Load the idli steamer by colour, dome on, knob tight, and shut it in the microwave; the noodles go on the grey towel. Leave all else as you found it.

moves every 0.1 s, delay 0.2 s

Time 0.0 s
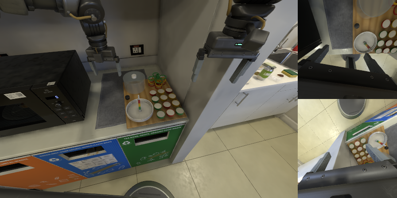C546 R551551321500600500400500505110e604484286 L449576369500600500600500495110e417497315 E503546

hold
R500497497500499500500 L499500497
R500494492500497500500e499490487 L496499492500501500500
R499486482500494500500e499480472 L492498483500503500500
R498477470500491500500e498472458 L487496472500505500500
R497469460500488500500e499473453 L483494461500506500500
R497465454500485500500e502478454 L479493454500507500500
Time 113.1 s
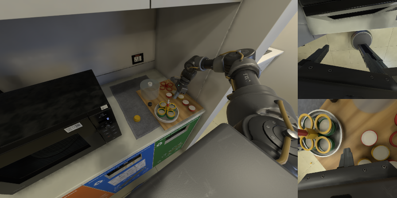C546 R548649397464592485485510598000e595555355 L391570251500600500598500521110e368495193 E468546

R485497488501484512500
R486497488501485512500
R487497489500485511500
R489497490500487510500
R491497493500490507500
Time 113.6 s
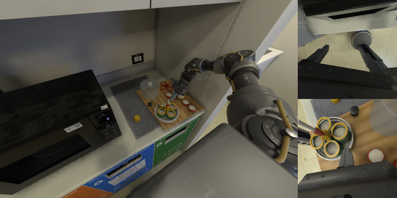C546 R542648392453584475459504591000e595556355 L391570251500600500598500521110e368495193 E468546

R495499495500494504500
R497499497500497502500
hold
hold
hold
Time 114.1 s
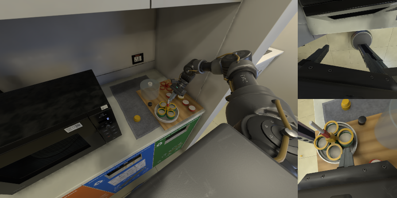C546 R539647389449581470450501587000e594557356 L391570251500600500598500521110e368495193 E468546

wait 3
R500502500
R500504500
R499508500
R498511500
R498512499
R497511498
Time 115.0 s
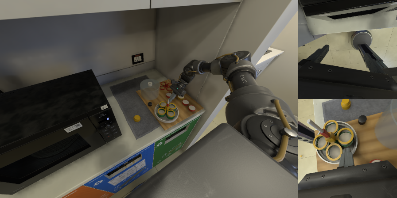C546 R539649389449581470450500587000e592558356 L391570251500600500598500521110e368495193 E468546

R497507498
R497505498
R497502498
R496500498
R497499499
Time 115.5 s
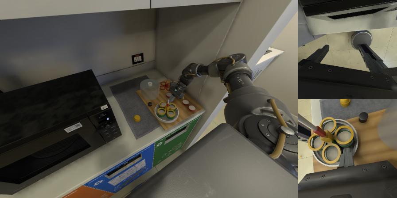C546 R538654389449581470450501587000e591561356 L391570251500600500598500521110e368495193 E468546

R498500499
R498500498
R498500498
R498500499
R498500499
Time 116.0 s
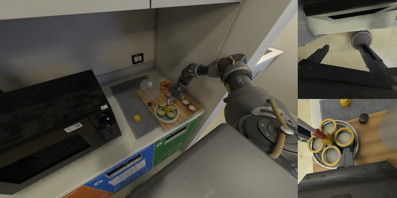C546 R536654388449581470450501587000e592561356 L391570251500600500598500521110e368495193 E468546

R498500499
hold
hold
hold
hold
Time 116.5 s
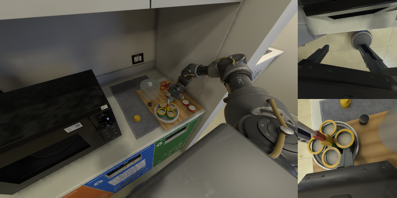C546 R535654387449581470450501587000e592561356 L391570251500600500598500521110e368495193 E468546

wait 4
R499500499
hold
R499501500
R499502500
R499502500
R499502500
R499502500
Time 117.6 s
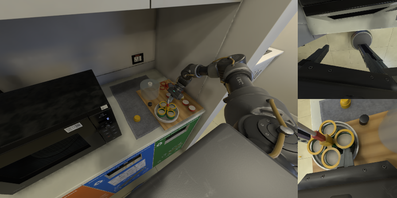C546 R535654387449581470450501587000e591561356 L391570251500600500598500521110e368495193 E468546

hold
R500501500
R500501500
hold
hold
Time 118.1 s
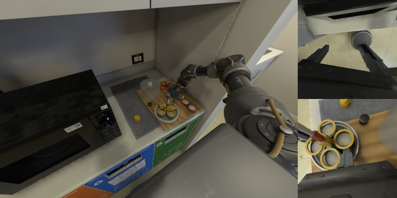C546 R535655387449581470450501587000e591562357 L391570251500600500598500521110e368495193 E468546

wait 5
R501500500
hold
R501501500
R502500501
R504499502
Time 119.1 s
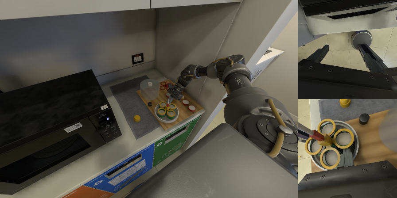C546 R535655387449581470450501587000e591562357 L391570251500600500598500521110e368495193 E468546

R505498503
R506496503
R506494504
R506491503
R504488502
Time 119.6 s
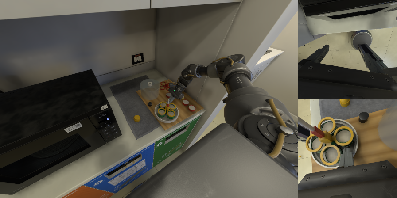C546 R538654389449581470450501587000e591561357 L391570251500600500598500521110e368495193 E468546

R502485501
R501485501
R501488501
R501492500
hold
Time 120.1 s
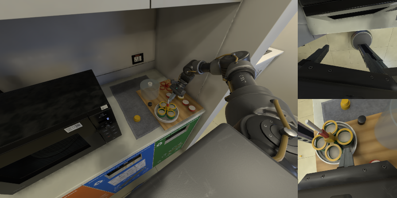C546 R539647390449581470450500587000e593557356 L391570251500600500598500521110e368495193 E468546

hold
hold
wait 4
R500501499499500502500
R499503499498500504500
R497507499497500507500
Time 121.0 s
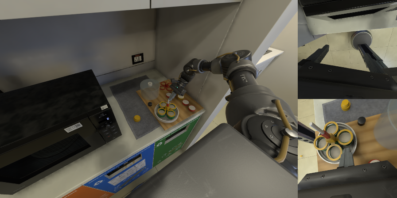C546 R539647390449580470450501587000e593557356 L391570251500600500598500521110e368495193 E468546

R496510498496500509500
R496513498496500507500
R496513498497500505500
R494511497
R494509496
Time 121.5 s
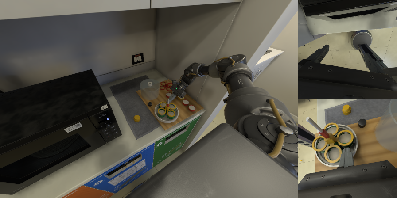C546 R537651389440573465450500587000e591563356 L391570251500600500598500521110e368495193 E468546

R494505496
R495503497
R496501498
R498501499
R499501499
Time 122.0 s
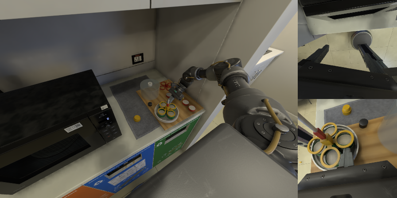C546 R535654387439571465450500587000e590565356 L391570251500600500598500521110e368495193 E468546

R498501499
hold
R498500498
hold
R499500499
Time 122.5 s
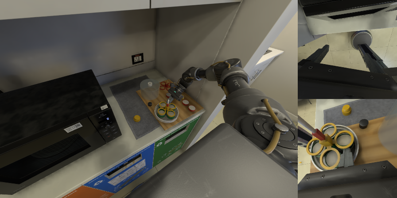C546 R534655387439572465450500587000e590566356 L391570251500600500598500521110e368495193 E468546

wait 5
R500500500
R502499501
R505496503
R507493504
R507488503500501500500
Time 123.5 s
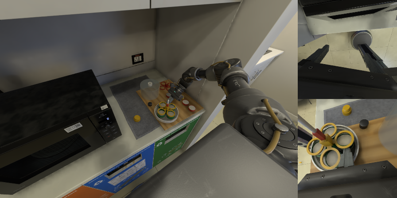C546 R534654387439571465450500587000e590565356 L391570251500600500598500521110e368495193 E468546

R506484501500502500538
R506483498500506500500
R505484494499510499500
R507487490499514499500
R507489488500518498500
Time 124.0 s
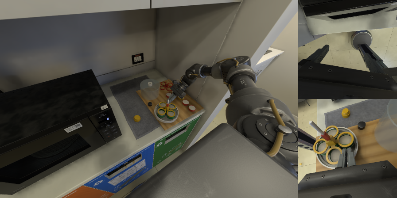C546 R538646386437572471459501591026e599561353 L391570251500600500598500521110e368495193 E468546

R509491487500520498500
R508491488499520498500
R508492488499520499500
R508492488500520499500
R509493487500520498500
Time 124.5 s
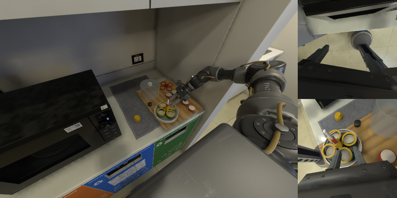C546 R542642380433574494493502600038e618559339 L391570251500600500598500521110e368495193 E468546

R508493486499520498500
R506494486499520498500
R505496486499520498500
R501498486500520498500
R498499484500520498500
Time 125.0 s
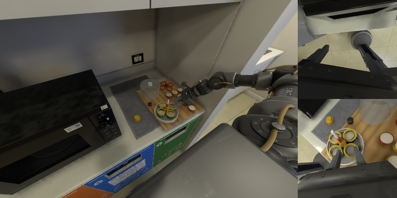C546 R545639374438577516529503596038e629556327 L391570251500600500598500521110e368495193 E468546

R496500484499520498500
R496500486499520498500
R493500492500520498500
R490501497500519498500
R486501502499520498500
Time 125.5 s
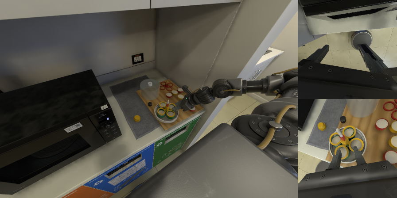C546 R543639367450579536561502579038e632556324 L391570251500600500598500521110e368495193 E468546

R485500506499520498500
R485500508500519498500e475506530
R487501507500516498500e472502530
R490500505500512498500e476502525
R494500503500508499500e483502516
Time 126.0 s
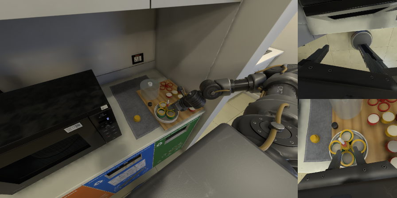C546 R536640370466580549582500557038e621559336 L391570251500600500598500521110e368495193 E468546

R498500501
hold
hold
hold
hold
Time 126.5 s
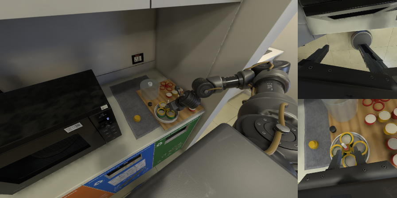C546 R535639371469580551585500553038e617559340 L391570251500600500598500521110e368495193 E468546

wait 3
R500502500500501500500
R499505501
R497510503499502500500
R496513506
R495514507500501500500
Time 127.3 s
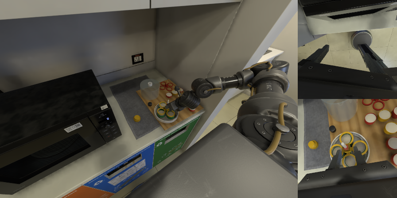C546 R534641371469581551586500552038e615560341 L391570251500600500598500521110e368495193 E468546

R496513507500501500500
R496509505
R498506503
hold
R500501501
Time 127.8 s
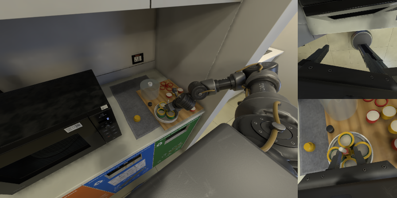C546 R532647374470581551587500550038e612562344 L391570251500600500598500521110e368495193 E468546

hold
R500500500500500500462
hold
hold
hold
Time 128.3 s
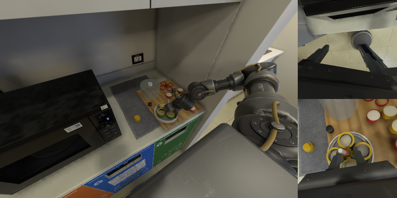C546 R532647374470581551587500550022e612563344 L391570251500600500598500521110e368495193 E468546

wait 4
R500499500
R500497500
R500495500
R500492500
R500488500
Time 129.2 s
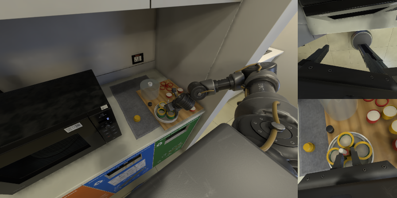C546 R532646374470581551587500550021e612562344 L391570251500600500598500521110e368495193 E468546

R500485500
R500483500
R500481500
R500479500
R500479500
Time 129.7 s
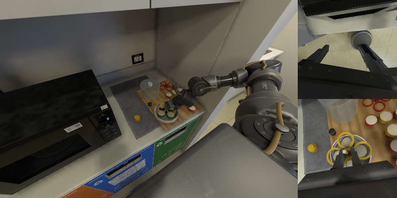C546 R532638374470581551587500550021e613559343 L391570251500600500598500521110e368495193 E468546

R500477500
R500475500
R500474500
R500476500
R500482500
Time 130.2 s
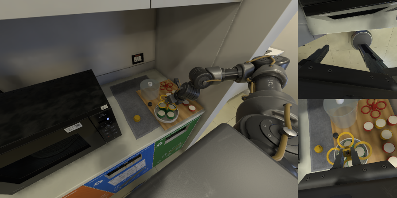C546 R532627374470581551587501550021e613554343 L391570251500600500598500521110e368495193 E468546

R499489500
R500495500
R500498500
hold
hold
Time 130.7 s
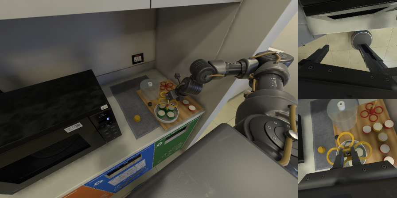C546 R532621374470581551587500550021e613552344 L391570251500600500598500521110e368495193 E468546

hold
R494500500
R486500500e483495512
R472500501
R460499501
R450498501
R445499501
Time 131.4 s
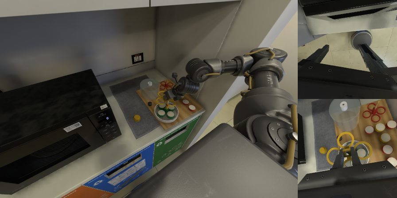C546 R522620374470581551587501550021e600549352 L391568251500600500598500521110e368494193 E468546

R442499501e429484525
R444499501e429482519
R447502504e439490512
R450509508
R454516515
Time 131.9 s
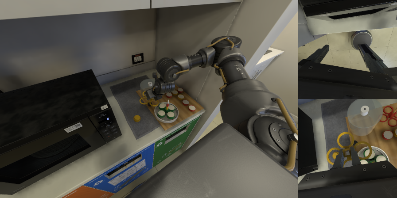C546 R497621375471581551587500550021e567544363 L391570251500600500598500521110e368495193 E468546

R458522522
R461528527
R463531528
R465532527
R467532525
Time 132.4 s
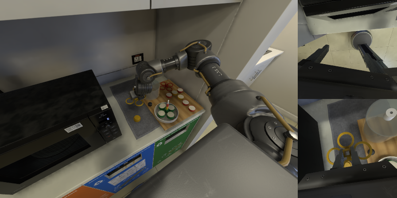C546 R474632385471581550587500550021e548553365 L391570251500600500598500521110e368495193 E468546

R474534520
R482536515
R490538510
R494537507
R497535505
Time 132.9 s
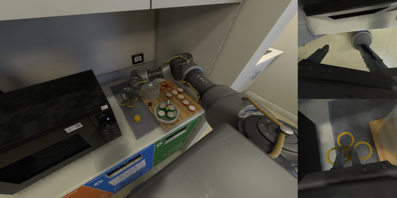C546 R460649395471581550587500550021e537566362 L391570251500600500598500521110e368495193 E468546

R498531504
R499522503
R500515502
R500509500
R501505500500500500517
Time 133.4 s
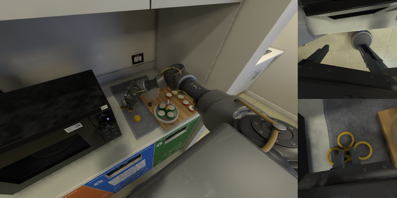C546 R458664397470581551587500550021e533575360 L391570251500600500598500521110e368495193 E468546

hold
hold
hold
hold
hold
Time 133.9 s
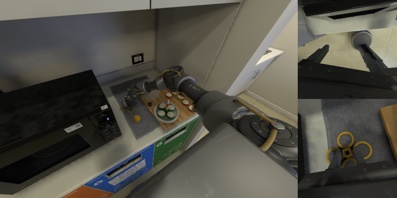C546 R458666397470581551587500550038e533576359 L391570251500600500598500521110e368495193 E468546

R501496498
R502492497
R503485495
R504478494
R503471494
R503467496
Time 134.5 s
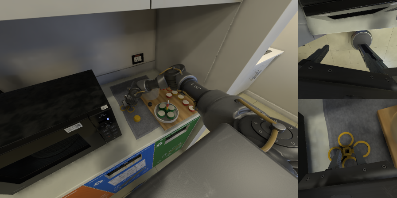C546 R460659395470581551587500550038e536573361 L391570251500600500598500521110e368495193 E468546

R502463497500500499500e503474505
R504461499499500498523
R510461498497500496500
R517460497495500494500
R525460495493499490500
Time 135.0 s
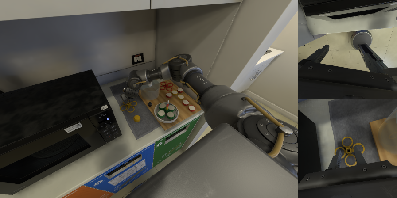C546 R463640394473583549586499550051e539561363 L391570251500600500598500521110e368495193 E468546

R532461494491499488500
R538466493489499486500e508459499
R543474492489499486500e508454497
R550483491489499485500e512457496
R555492490489500486500e515466496
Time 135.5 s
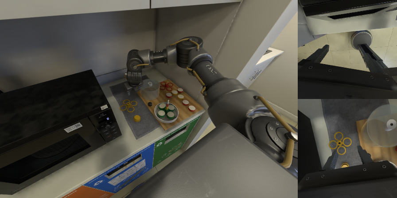C546 R481623390491593534584489553061e543541364 L391569251500600500598500521110e368495193 E468546

R558500490488500486500e516478497
R556504490489499486500e514483497
R552511491489499486500e509493499
R546520491489499486500
R538532492489499486500
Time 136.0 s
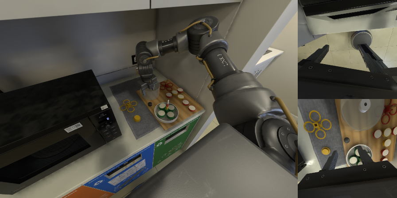C546 R508625385514598516580479557061e551530362 L391570251500600500598500521110e368495193 E468546

R531540494489499486500
R526541495490499487500
R522538495491499489500
R516528496494499492500
R510517497497500495500
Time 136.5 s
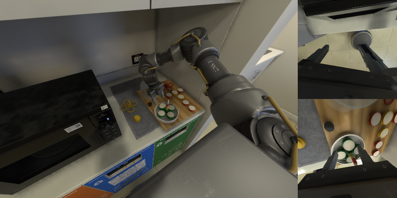C546 R522642382533594501574474562061e545542364 L391570251500600500598500521110e368495193 E468546

R505507499499500498500
hold
hold
hold
hold
hold
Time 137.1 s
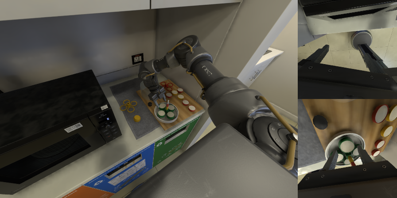C546 R524647382537593498572472563061e543546364 L391570251500600500598500521110e368495193 E468546

hold
R500501500
R501503500
R503506500
R504509501
R505511501
R505512501
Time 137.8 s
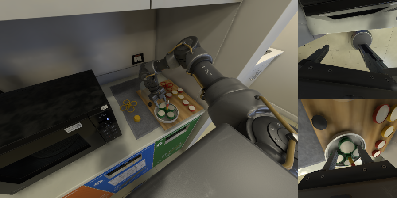C546 R525650382537593498572472563061e543548364 L391570251500600500598500521110e368495193 E468546

R504510500
R503508499
R502505499
R502504500
hold
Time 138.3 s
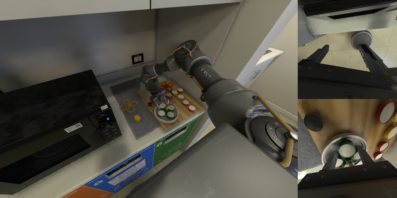C546 R527654382537593498572472563061e544551364 L391570251500600500598500521110e368495193 E468546

hold
hold
R500500500500500500487
hold
hold
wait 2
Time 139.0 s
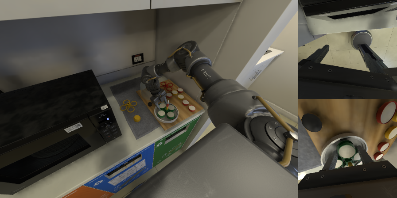C546 R527654382537593498572472563053e544551364 L391570251500600500598500521110e368495193 E468546

hold
R500500500500500500497
R500500500500500500497
R500500500500500500497
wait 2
R500499499
hold
R500497500
R499496500
R499493500
R499492500
R499492500499501502500
